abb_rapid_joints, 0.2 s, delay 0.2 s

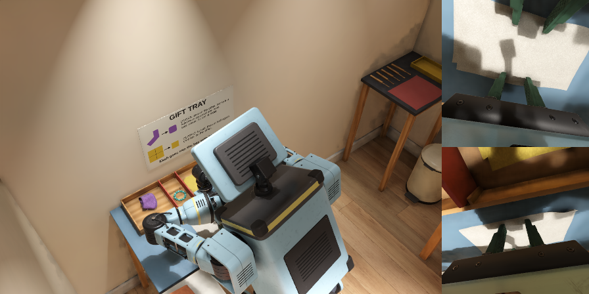R joints 107 13 -90 92 -86 89 -94, 421 8 18, -28 4 -96, -13 -99 -1, 40. L joints 107 17 -97 130 66 -92 108, 316 24 15, 13 -2 -99, -11 -99 0, 39. Torso joints 359. Base. Camera -432 709 1623, 50 -46 -73, -69 -72 -3
T_ROB_R: MoveAbsJ [107.4,12.9,-89.7,92.3,-86.3,88.6,-93.7], vmax, fine, tool0;
T_ROB_R: g_MoveTo 39.9;
T_ROB_L: MoveAbsJ [107.1,16.6,-97.3,130.2,66.1,-92.0,107.7], vmax, fine, tool0;
T_ROB_L: g_MoveTo 39.3;
Set_torso [358.9];
Set_base [0.0,0.0,0.0];

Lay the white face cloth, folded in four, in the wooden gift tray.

T_ROB_R: MoveAbsJ [107.0,12.9,-90.0,92.4,-86.7,88.2,-93.6], vmax, fine, tool0;
T_ROB_L: MoveAbsJ [106.8,16.7,-97.7,129.9,65.5,-91.7,107.5], vmax, fine, tool0;
Set_base [0.0,0.1,0.0];
